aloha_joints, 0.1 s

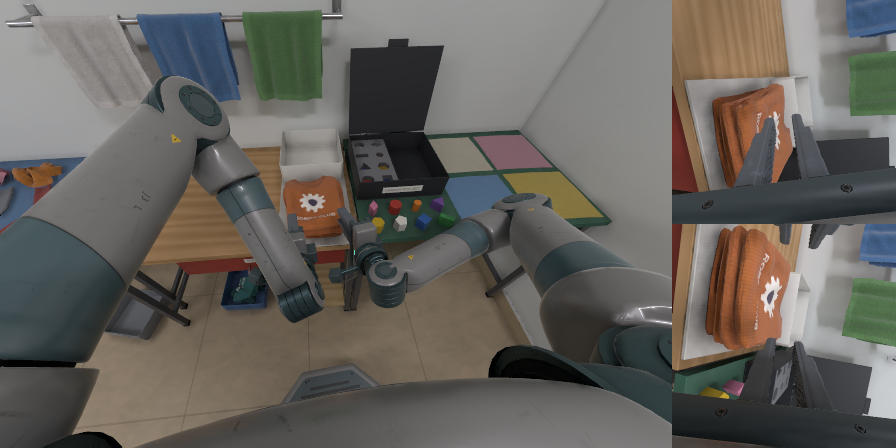R joints 59 36 -106 140 -24 -99 7, 541 -101 173, 94 15 -31, 31 0 95, 22. L joints 96 -9 -143 131 26 -116 69, 543 36 172, 95 5 -31, 31 -1 95, 22. Torso joints 743. Base. Camera 130 -14 681, 60 -10 -79, -17 -99 0
[1.673, -0.152, -2.502, 2.292, 0.448, -2.020, 1.201, 0.17, 1.028, 0.628, -1.850, 2.449, -0.422, -1.721, 0.115, 0.17, 0.743, 0.000, 0.000, 0.000]

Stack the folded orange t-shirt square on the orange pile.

[1.672, -0.151, -2.502, 2.294, 0.447, -2.024, 1.201, 0.17, 1.027, 0.627, -1.849, 2.448, -0.422, -1.721, 0.115, 0.17, 0.771, 0.000, 0.000, 0.000]
